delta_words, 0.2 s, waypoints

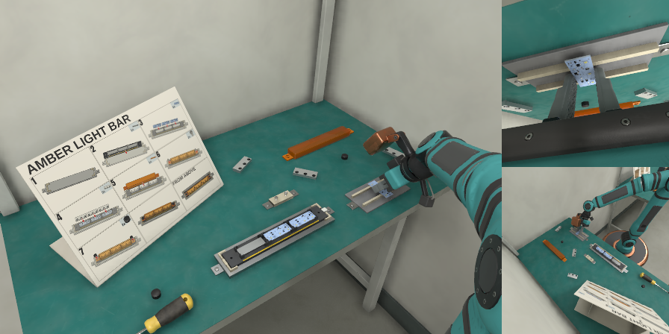R 350 706 790, -30 83 46, -84 0 -54, 25. Camera 732, 0 63 78, 100 1 0

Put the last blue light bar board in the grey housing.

R left 1 up 11 near 1 tipaway 0 close 25
